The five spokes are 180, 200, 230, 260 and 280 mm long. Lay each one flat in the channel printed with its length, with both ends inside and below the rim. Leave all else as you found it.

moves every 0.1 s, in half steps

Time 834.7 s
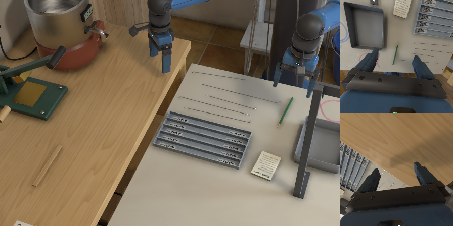C548 R476827608495599487459510591094e535784671 L579811556488599491409493542094e630779623

R500500500500500500460
R507500495496514498460 L504498497495498502500
R518498487490534493460 L508496493487496502500
R530500477485556485500 L513496489480494503500
R542502468482574477460 L515496483474492507500
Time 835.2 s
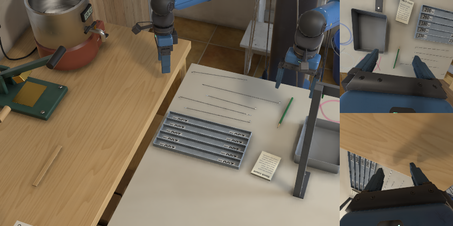C548 R481827604497598480492520598064e536784672 L581811554486597479408495539094e632780627

R548504464483584471460 L517494480469490507500
R548504464484586467465 L520494479469490507500
R548504464486586461500 L519494481469490507500
R548506464490584459500 L519494481469490508500
R548506464494582454500 L516494481469490507500
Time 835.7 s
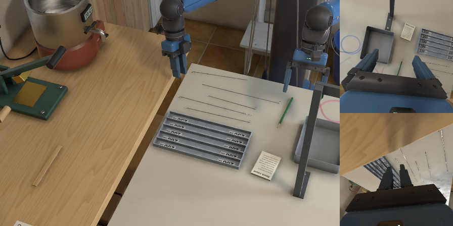C548 R495828593509594466571518568022e540784675 L586809548483585451405499531094e640784638

R549508467498582452500 L515494485475492505500
R549508467503580450500 L512496490482494504500
R549508467507578447500 L508498493487496502500
R548510469512576446500 L503500495493498501500
R548510469518574444500
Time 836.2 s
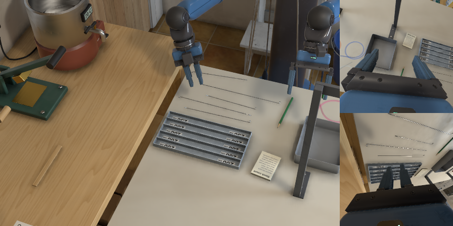C548 R508831584525588459596472499022e540784674 L588809546483578439404500527094e644784643

R548512469522574444500 L500500500
R549512471529572445500
R549512471533570445500
R549512471538568445500
R547514470543566448500
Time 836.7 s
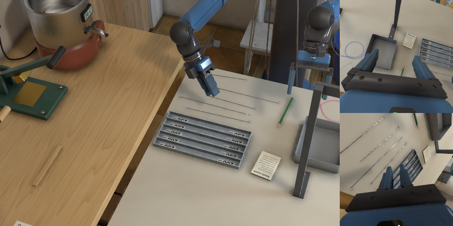C548 R522835576543582462547444432022e537783668 L588808546483578439404500527094e644784643

R546514472548564451500
R546514472553564455500
R546516472556562457500
R542516477555556463500
R537512481549548471500
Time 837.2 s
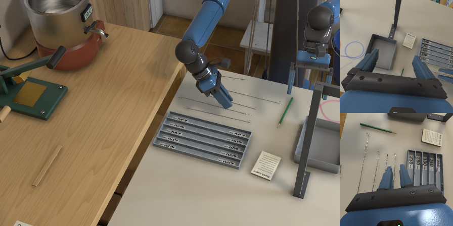C548 R534839568557578474481482403022e533781656 L588809546483578440404500527094e644784643

R528510485537536481500
R516506490524522488500
R507502495513512493500
R503502499
R502502501
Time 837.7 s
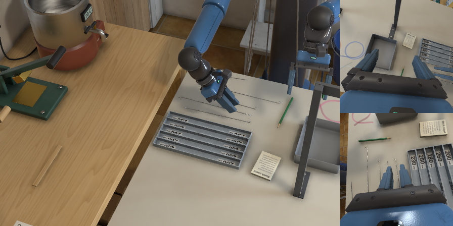C548 R537841566560577478465500406022e532779651 L588809546483578440404500527094e644784643

hold
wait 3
Re502506501 Le498506499
Re501514503 L500498500e497514496
R499498502502500501500e503522504 Le496520495
Re503526504 Le497524494
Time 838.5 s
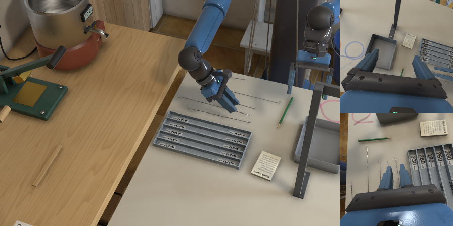C548 R537841566560577478465500406022e532782652 L588808546483578440404500527094e643787643

R500498500500500500500e503532504 L500498500e495528493
Re503536504 Le492534489
Re501538503 Le490536488
Re501540503 Le491536486
Re500540500 Le489538486
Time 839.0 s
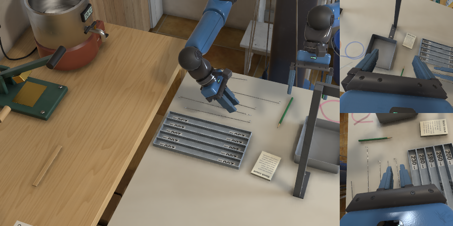C548 R537841566560577478465500406022e533792653 L588808546483578439404500527094e641796640

Re500540500 Le489538483
Re499540497 Le489536483
Re499538497 Le487536482
Re499538497 Le487536482
Re497536496 Le487534482
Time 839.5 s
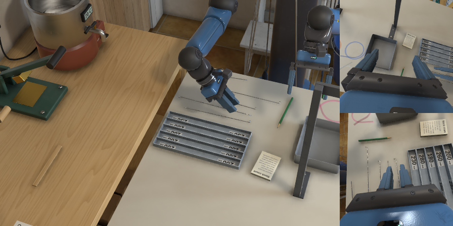C548 R537841566560577478465500406022e533803653 L588808546483578440404500527094e638806635

R500500500e498530495 Le488528485
Re497524496 L500500500e490522488
Re499518497 Le493516492
R500502500
Re500506500 L500502500e499506497
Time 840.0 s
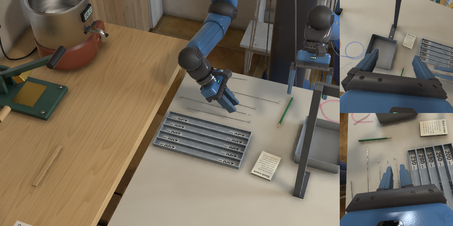C548 R537841566560577478465500406022e532809652 L588808546483578439404500527094e635812632

hold
hold
hold
hold
R503528504
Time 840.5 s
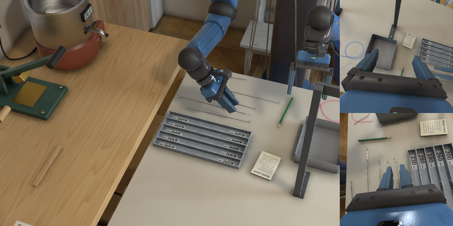C548 R537841566560577478465500406022e532809652 L588809546483578439404500527094e635812632

R503556506
R503556504
R500542500
R500528500
R499516502
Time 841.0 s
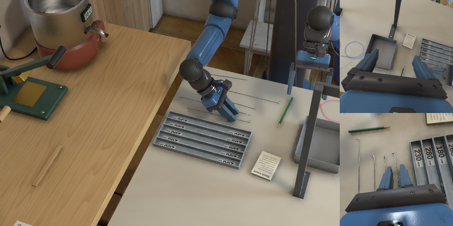C548 R538853567560577478466500406022e533810653 L588809546483578440404500527094e635812632

R499506502
hold
L500500500
R500506500500500500478
hold
hold
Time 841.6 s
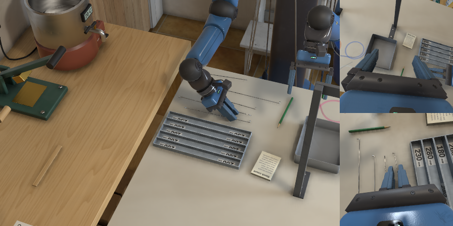C548 R538853567560577478466500406007e533810653 L588808546483578439404500527094e635812632

hold
R501506498
hold
L498500499
hold
hold
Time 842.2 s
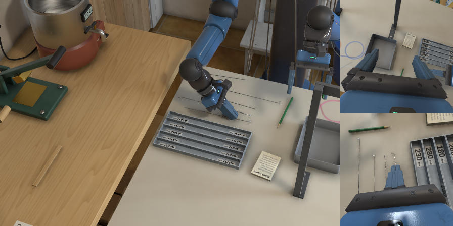C548 R537853567560577478466500406000e533810654 L588808546483578439404500527094e635812632

R501506498
hold
R501494498
R501474498
R497458489
R491454477
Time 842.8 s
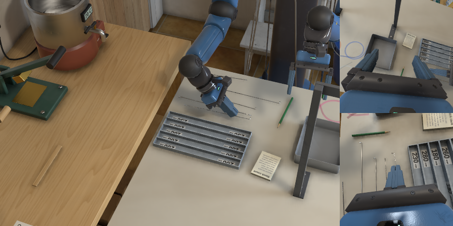C548 R537847565560577478465500406000e533809653 L588809546483578440404500527094e635812632

R483462459500502500500
R476478442500504500500
R478492443500504500500
R484502462
R491506482
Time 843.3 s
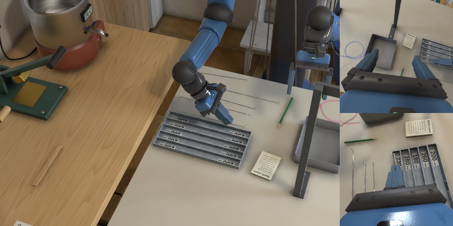C548 R532844553560577477464500407000e528804641 L588809546483578440404500527094e635812632

R498506495
R500502500
hold
hold
hold
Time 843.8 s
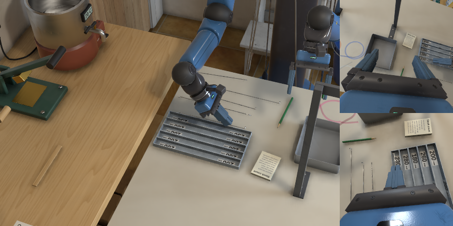C548 R532844553559577477463500407000e528803640 L588808546483578440404500527094e635812632

R499516502500502500500
R496530503
R496534503
R498530499
R500520500
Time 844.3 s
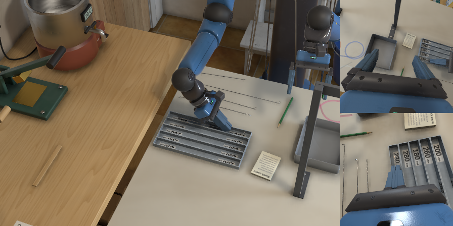C548 R531852553559577476463500407000e528804641 L588808546483578440404500527094e635812632

R500510500500500500510
R500506500500500500507
hold
hold
hold
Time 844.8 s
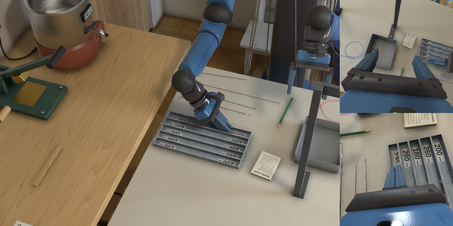C548 R531853553559577476463500407005e527803640 L588808546483578440404500527094e635812632

hold
hold
hold
R501480503
R503460504
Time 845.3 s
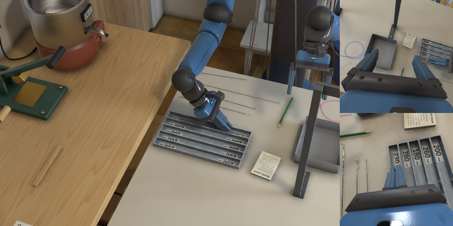C548 R531850553559577476463500407004e528804641 L588809546483578440404500527094e635812632

R508446515
R512446533500500500517
R521458556501502498500
R527474570
R527494570
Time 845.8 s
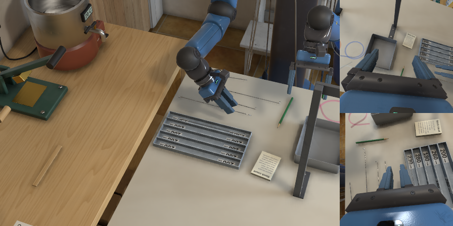C548 R536840566559577475462500408022e532809651 L588808546483578440404500527094e635812632

R524506562
R518510543499500497500
R509510525
R503508511500500500500
hold
